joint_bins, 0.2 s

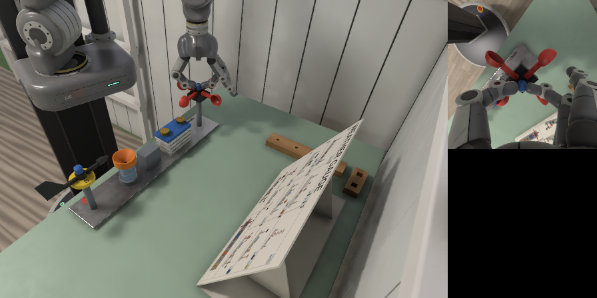R joints -48 9 11 133 -15 44 -7, 262 318 158, 2 0 -100, 54 84 1, 12, tips 0 -20 157, 30 95 176, 0 16 159, -30 106 172. Torso joints 758. Base. Camera 954 -140 665, -57 47 -68, 61 79 4

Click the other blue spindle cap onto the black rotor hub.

128 130 128 129 128 125 130 0 128 128 128 128 128 128 128 128 128 128 128 128 128 128 128 128
